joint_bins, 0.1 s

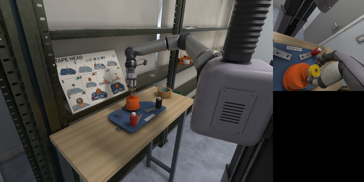R joints 128 61 39 90 -35 -80 -103, 434 -249 1045, 1 -1 -100, -40 92 -1, 36, tips 13 15 104, 20 63 106, 5 64 106, -8 34 55. Torso joints 845. Base. Camera 148 439 1370, 33 -85 -41, -93 -37 2

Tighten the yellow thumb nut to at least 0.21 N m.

121 117 133 122 118 112 98 111 128 128 128 128 128 128 128 128 128 128 128 128 128 128 128 128
